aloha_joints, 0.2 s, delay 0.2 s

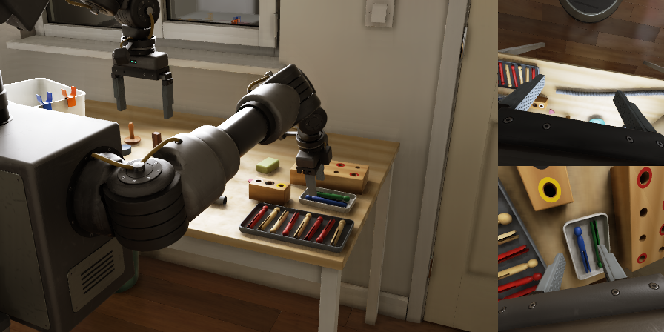R joints 100 10 -130 45 -57 21 -139, 755 -263 64, 27 -4 -96, 96 4 27, 52. L joints 153 -4 -134 100 -30 54 -161, 456 27 312, 0 0 -100, 0 100 0, 110. Torso joints 569. Camera -483 -691 699, 82 41 -41, 44 -90 -1
[2.666, -0.065, -2.342, 1.745, -0.516, 0.947, -2.814, 1.00, 1.750, 0.181, -2.271, 0.788, -0.987, 0.372, -2.422, 0.48, 0.569]

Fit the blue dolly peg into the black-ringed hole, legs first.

[2.666, -0.065, -2.341, 1.745, -0.516, 0.947, -2.813, 1.00, 1.701, 0.141, -2.307, 0.684, -0.957, 0.416, -2.444, 0.17, 0.568]
